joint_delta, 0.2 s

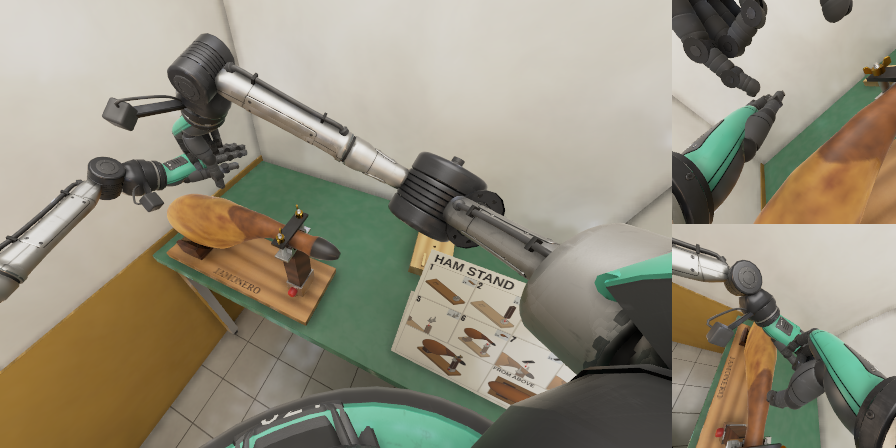R joints 67 4 -56 80 41 -83 27, 533 104 421, -1 -1 -100, 85 52 -1, 43, tips 15 7 124, 15 87 125, 7 44 74, -10 40 66, -21 39 59. L joints 53 34 -51 65 107 -43 -60, 630 111 311, 26 -39 -89, -48 74 -46, 29, tips 56 -104 74, 27 -144 97, 4 -153 102, -18 -145 98, -40 -123 86. Torso joints 447. Base. Head -16 48. Camera 77 -21 724, 64 -18 -74, -27 -96 0

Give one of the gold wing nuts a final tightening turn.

done
